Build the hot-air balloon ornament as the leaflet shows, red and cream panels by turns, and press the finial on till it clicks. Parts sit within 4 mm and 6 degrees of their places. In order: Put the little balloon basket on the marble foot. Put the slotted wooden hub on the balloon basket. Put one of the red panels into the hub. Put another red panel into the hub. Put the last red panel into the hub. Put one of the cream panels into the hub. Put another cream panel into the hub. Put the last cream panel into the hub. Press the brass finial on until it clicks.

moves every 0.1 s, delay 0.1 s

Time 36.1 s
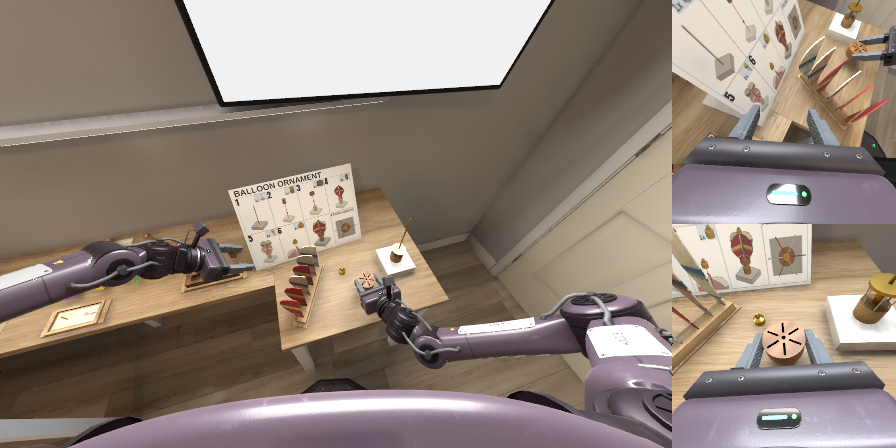C549 R524668333469550581593500536057e606591271 L433640334557569545562500421068e369552242

R533457508500490501500
R535457509500490500500
R535457509500489500500
R535457509500489500500
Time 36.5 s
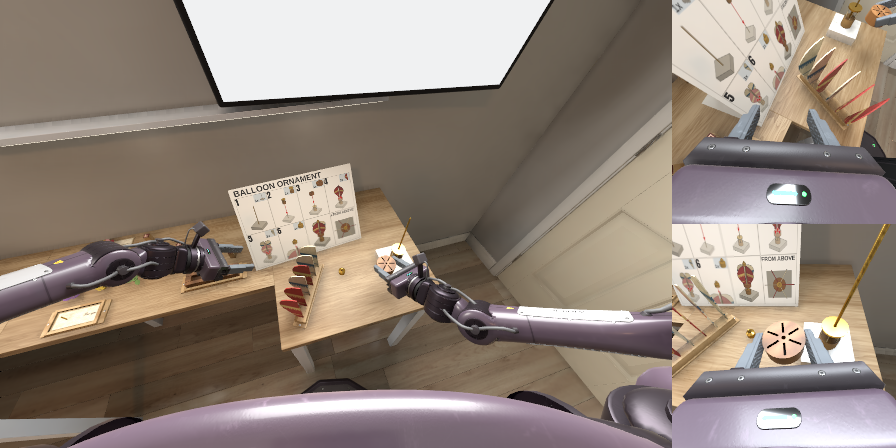C549 R538649337458550575587500549057e621570262 L433640334557569545562500421068e369552242

R535457509500489500500
R535458509500489500500
R534460508500490501500
R530464507500492501500
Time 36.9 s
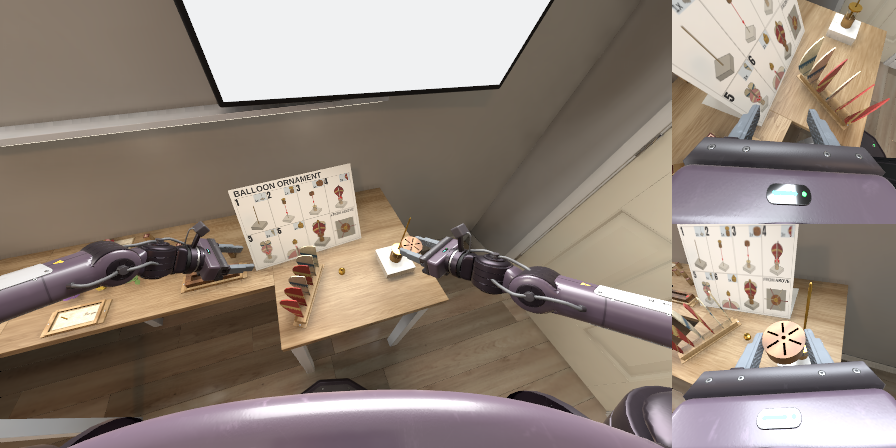C549 R553630341446550567578500563057e629555245 L433640334557569545562500421068e369552242

R525470506500493500500
R516480504500495500500
R509488502500497500500
R505493501
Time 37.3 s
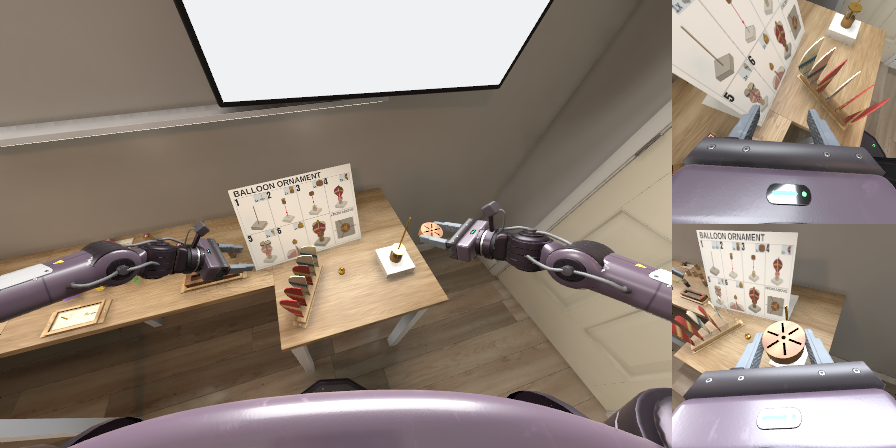C549 R562619344439550562572500570057e630550237 L433640334557569545562500421068e369552242

R503496500500499500500
R501497500
hold
hold
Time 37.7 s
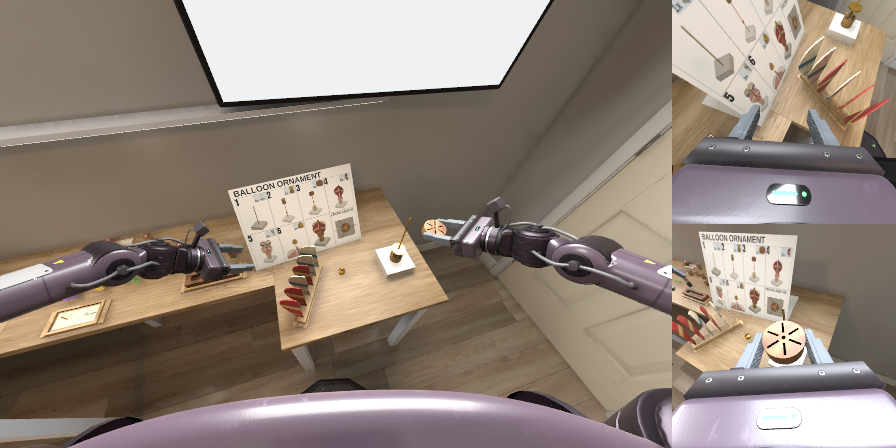C549 R564618344439550561571500571057e630549236 L433640334557569545562500421068e369552242

hold
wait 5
R492494507
R483489517
R478489522
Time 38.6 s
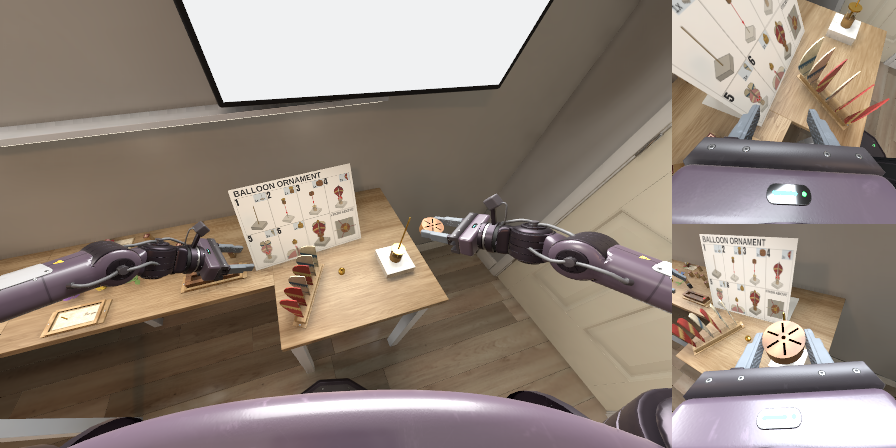C549 R560616348438550561571501571057e630551240 L433640334557569545562500421068e368552242

R476492523501500499500
R480496519
R487499512
R494501505
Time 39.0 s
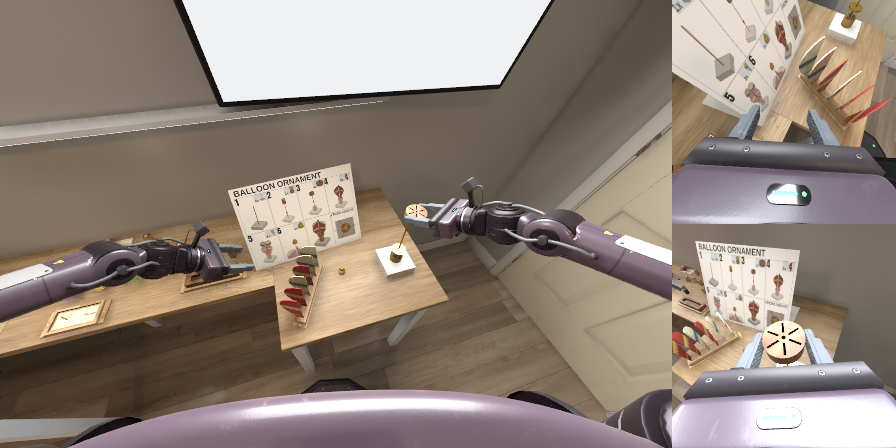C550 R552614356439550561571499571057e628554249 L433640334557569545562500421068e369552241

R498503500
R500504498
R501504499
R501504499
